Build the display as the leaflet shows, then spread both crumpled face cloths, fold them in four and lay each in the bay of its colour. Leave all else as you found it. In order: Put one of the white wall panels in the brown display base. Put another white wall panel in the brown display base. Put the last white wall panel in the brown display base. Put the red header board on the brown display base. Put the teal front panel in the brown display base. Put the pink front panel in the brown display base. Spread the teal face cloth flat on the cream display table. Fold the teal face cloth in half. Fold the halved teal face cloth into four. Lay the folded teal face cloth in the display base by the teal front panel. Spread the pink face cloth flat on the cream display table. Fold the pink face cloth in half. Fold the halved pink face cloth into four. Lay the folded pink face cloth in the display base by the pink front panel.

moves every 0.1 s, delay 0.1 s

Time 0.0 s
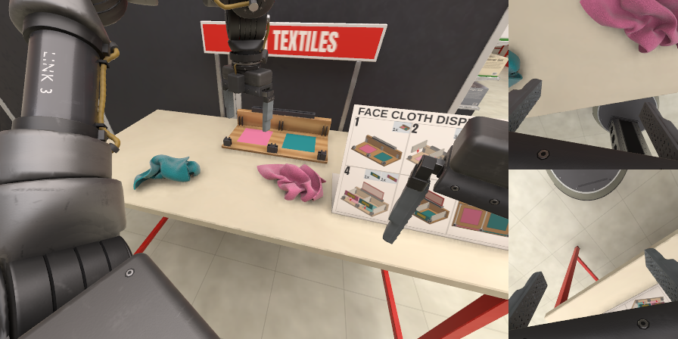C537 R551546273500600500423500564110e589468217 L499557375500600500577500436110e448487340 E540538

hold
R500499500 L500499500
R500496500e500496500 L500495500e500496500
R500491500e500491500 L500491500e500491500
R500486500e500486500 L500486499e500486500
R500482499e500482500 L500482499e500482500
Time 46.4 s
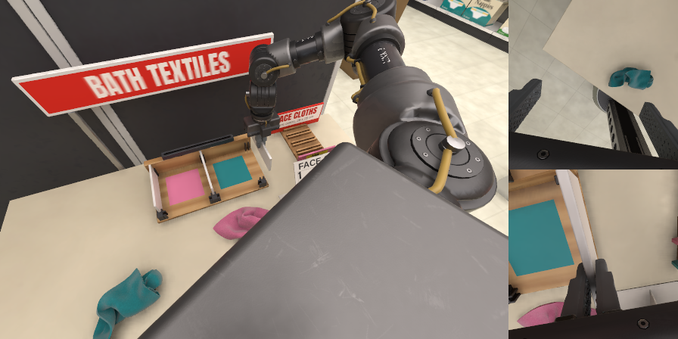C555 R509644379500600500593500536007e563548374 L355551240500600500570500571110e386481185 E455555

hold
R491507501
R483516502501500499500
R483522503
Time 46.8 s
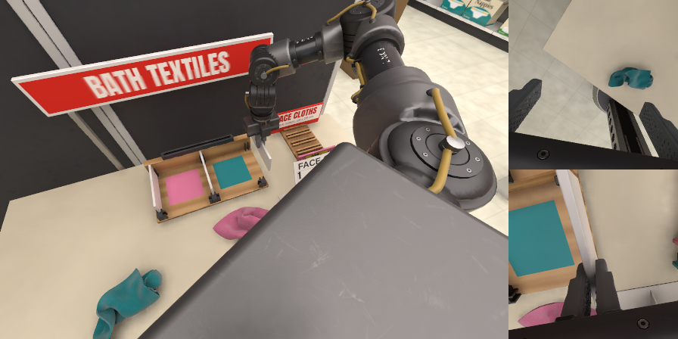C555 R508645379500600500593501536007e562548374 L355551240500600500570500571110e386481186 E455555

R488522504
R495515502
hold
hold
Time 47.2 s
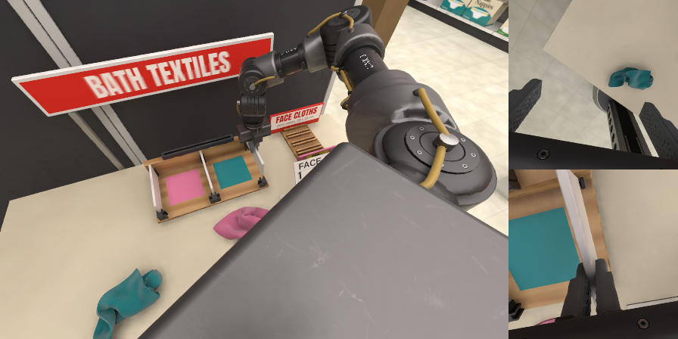C555 R503654380501600500593499536007e554553375 L355551240500600500570500571110e387481185 E455555

R500499500
hold
R499501500
R500503500
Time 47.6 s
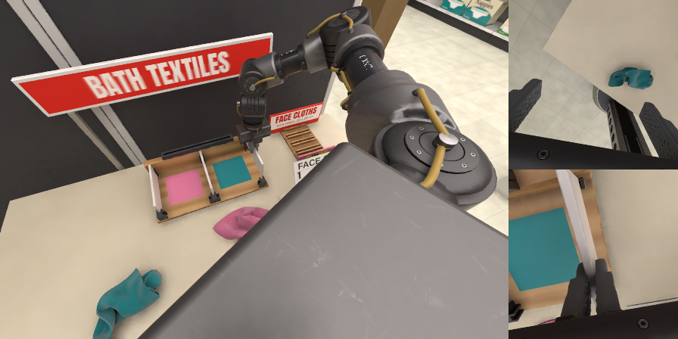C555 R503654380500600501593499536007e554553375 L355551240500600500570500571110e386481186 E455555

R500505500
R501506500
R500506500
R500506500
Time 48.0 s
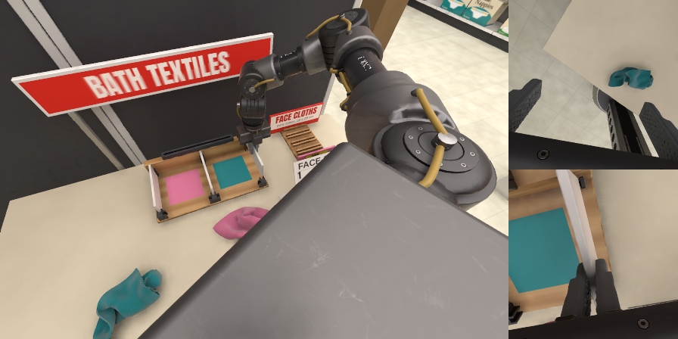C555 R503655380501600501593499536007e554554375 L355551240500600500570500571110e386481186 E455555

R500506500
R500505500
R500505500
R500506500
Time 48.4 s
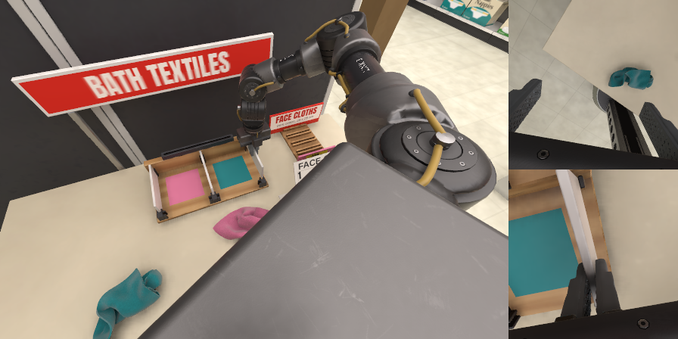C555 R503658380501600500593499536007e553555375 L355551240500600500570500571110e386481185 E455555

R500506500
R500506500
R500506500
R500506500
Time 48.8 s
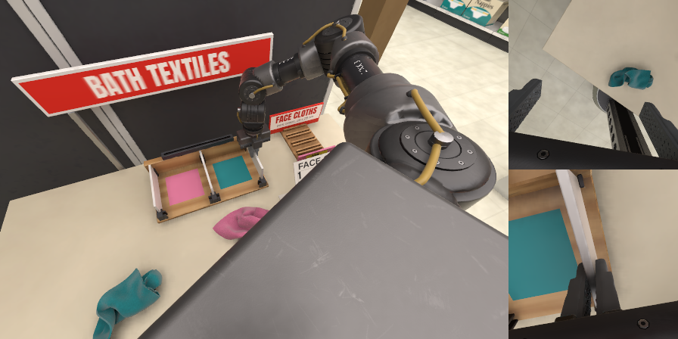C555 R503660380501600500593499536007e553557375 L355551240500600500570500571110e386481185 E455555

R500505500
R500506500
R500506500
R500506500
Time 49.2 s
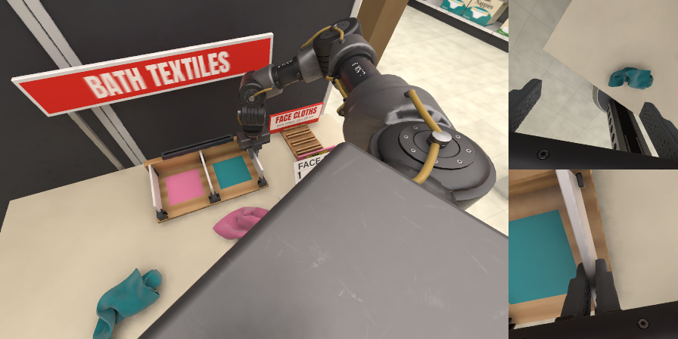C555 R503663380501600501593499536007e552558375 L355551240500600500570500571110e386481186 E455555

R500505500
R500506500
R500506500
R500505500
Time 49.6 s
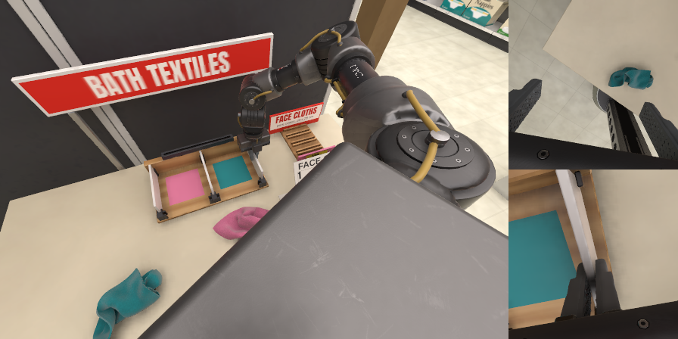C555 R503665380501600501593499536007e551560375 L355551240500600500570500571110e386481186 E455555

R500503500
R500500500
hold
hold
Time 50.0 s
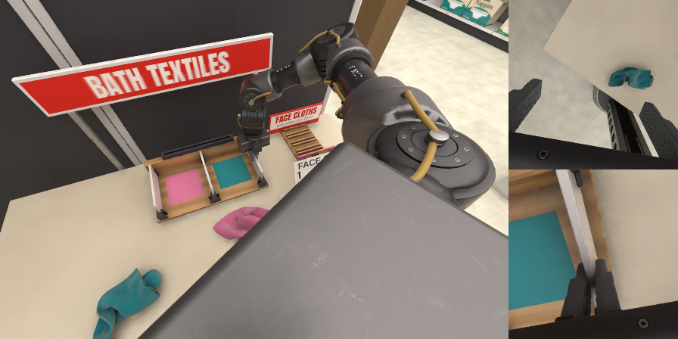C555 R503666381501600501593499536007e551560375 L355551240500600500570500571110e386481186 E455555

hold
hold
hold
R500500500500500500527
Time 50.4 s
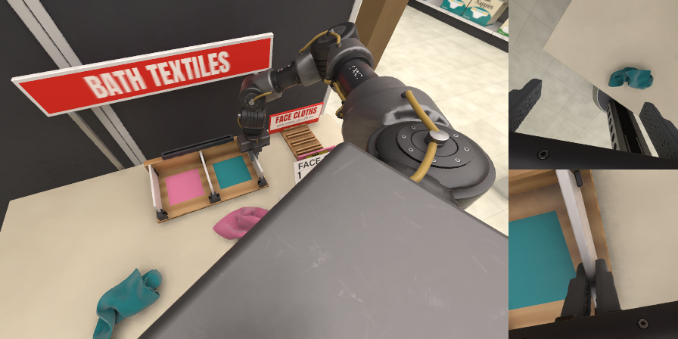C555 R503666380501600500593499536007e551560375 L355551240500600500570500571110e386481186 E455555

hold
hold
hold
hold
hold
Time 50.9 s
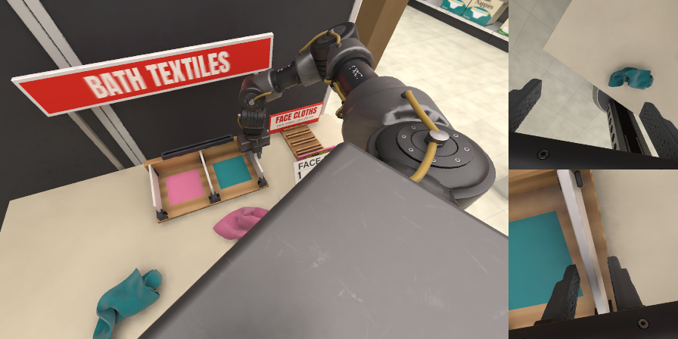C555 R503666380501600501593499536033e551560375 L355551240500600500570500571110e386481185 E455555

R500492500
R500479500
R500464501500501500500
R502455503500503500500
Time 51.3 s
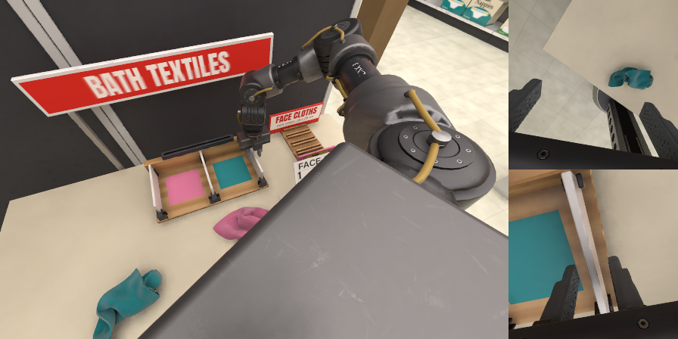C555 R503660380501600501593499536034e552558375 L355551240500600500570500571110e386481185 E455555

R506456509500510500500
R512465517500521500500
R516475524500529500500
R518481528500533500500
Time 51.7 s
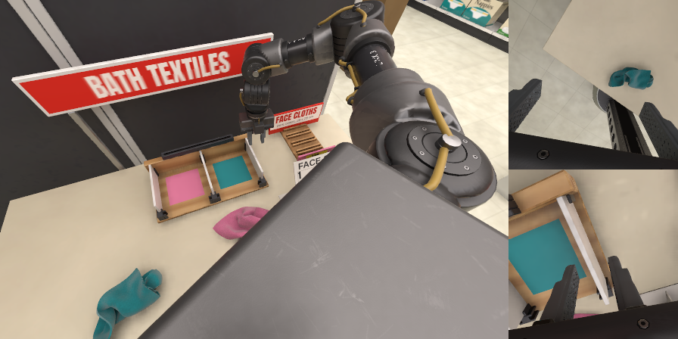C555 R506644385500600501599500516034e559550375 L355551240500600500570500571110e386481186 E455555

R519483529500534500500e513491498
R520484529500534500500e511491498
R520485531500534500500e507488498
R522486534500534500500e506489499
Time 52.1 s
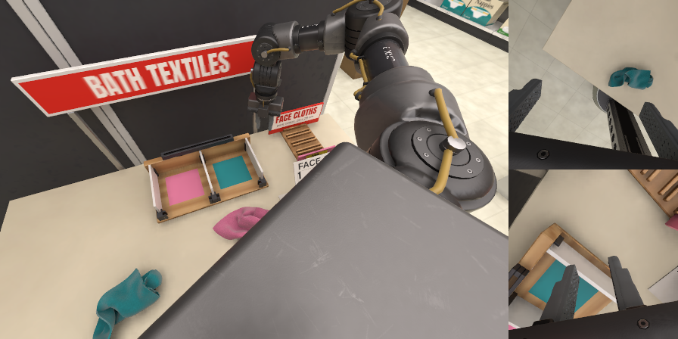C555 R514638397500600500595500469034e564547374 L355551240500600500570500571110e386481185 E455555

R524488538500534500500
R527490542500534500500
R530493545500533500500
R531495548501533500500
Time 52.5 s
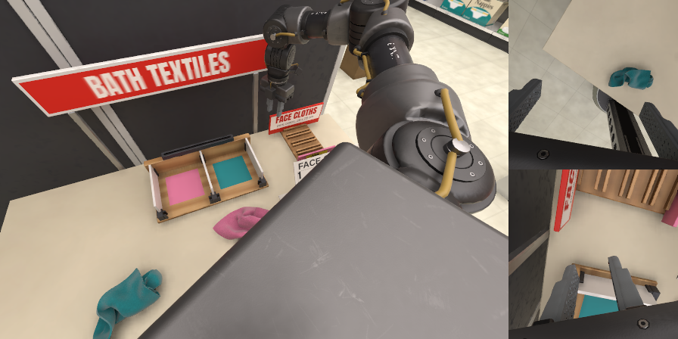C555 R524633413500600500570500428034e566544374 L355551240500600500570500571110e386481185 E455555

R529497544501530500500
R524499537500524499500
R515500524500515499500
R506500512
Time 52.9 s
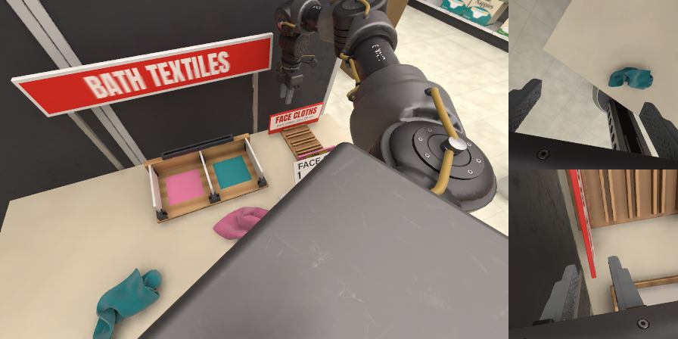C555 R535632429500600499537500407034e558546375 L355551240500600500570500571110e386481185 E455555

R502500503501501500500
hold
hold
R510511503
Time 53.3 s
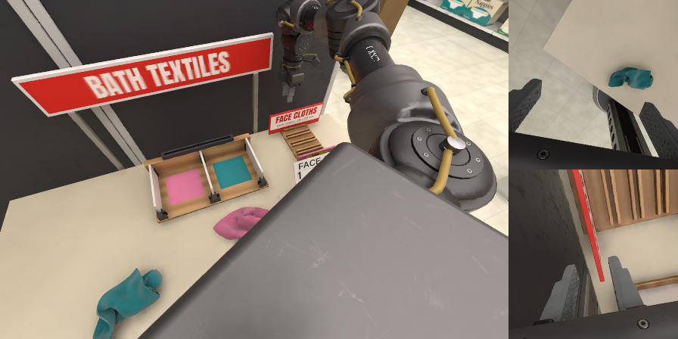C555 R536632431499600500535500406034e555547375 L355551240500600500570500571110e386481186 E455555

R520522507
R528531510
R529534512e485527499
R524535509e482531498
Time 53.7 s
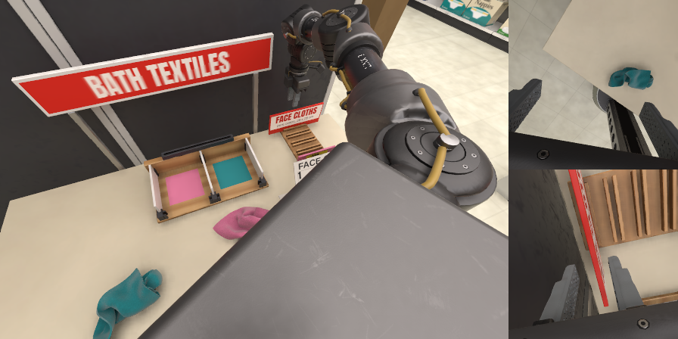C555 R543639433500600500535500406034e553552375 L355551240500600500570500571110e386481186 E455555

R517534506
R508530503
R503526501501499499500
R500516500
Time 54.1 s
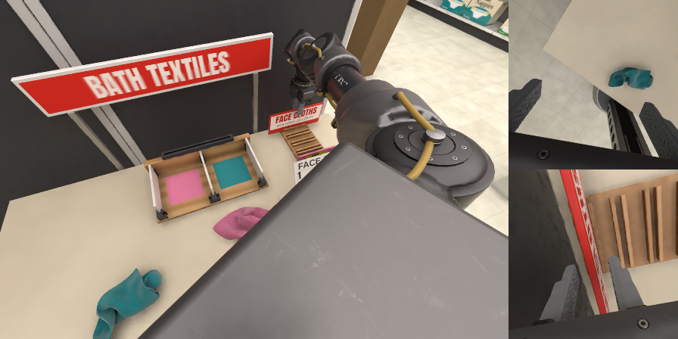C555 R550654436500600500535500406034e546565374 L355551240500600500570500571110e386481185 E455555

hold
hold
hold
hold
R500500500500500500466
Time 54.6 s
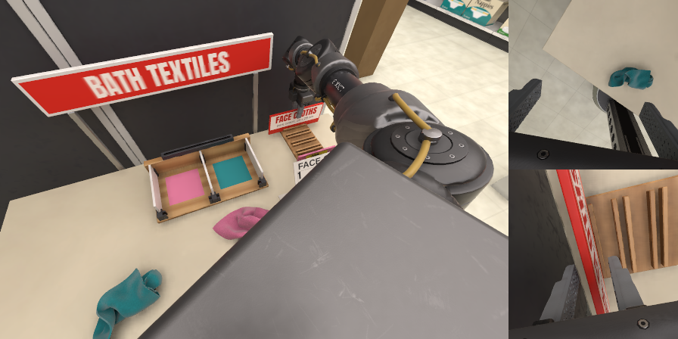C555 R550657436500600501536501407034e545568373 L355551240500600500570500571110e386481185 E455555

hold
hold
hold
hold
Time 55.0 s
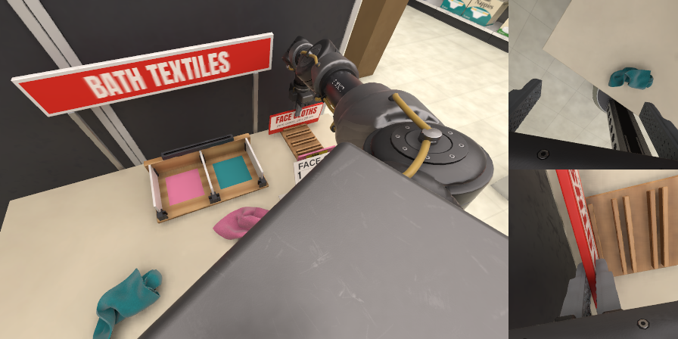C555 R550657436500600501536500407008e545568373 L355551240500600500570500571110e386481185 E455555

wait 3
R500486500
R500470500
R499455500
R496449497
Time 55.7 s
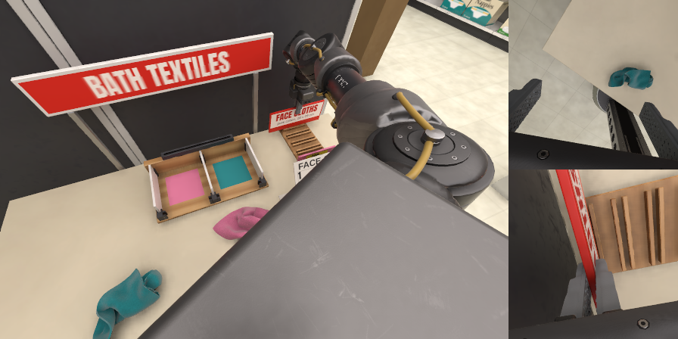C555 R550652436500600501536500407008e547564374 L355551240500600500570500571110e386481185 E455555

R484449490499501500500
R470455484
R455471477500500500500e520472497
R444486473e509479499 Le500500500
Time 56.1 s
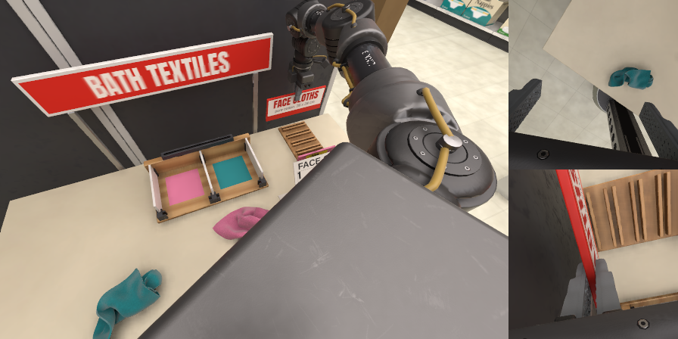C555 R546635434501600500535500406008e555548375 L355551240500600500570500571110e386481186 E455555

R438496470e495486500
R439500469e483494501
R433498468e472490502
R419497461504488493500 L496502495
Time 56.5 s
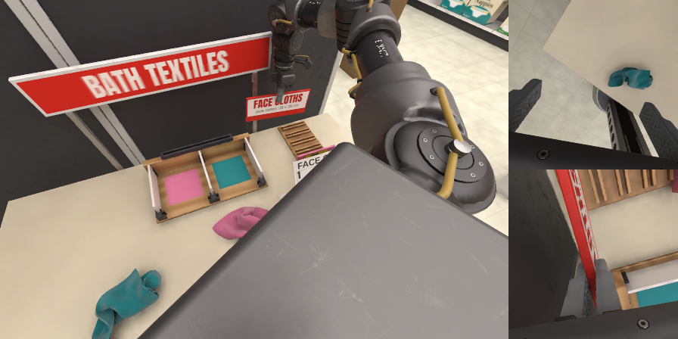C555 R524629423494600497526499403008e557542374 L355550240500600500570500571110e385480185 E455555

R495494495502499497500 L486507490 B500500500
hold
R492493492 L481509489
hold
